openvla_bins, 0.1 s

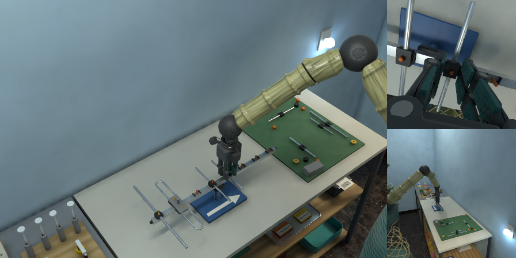R 131 164 1748, 0 75 67, 80 -40 45, 27. Base. Camera 2231, 0 -75 -67

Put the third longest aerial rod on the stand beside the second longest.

128 128 128 128 128 128 80 128 128 128
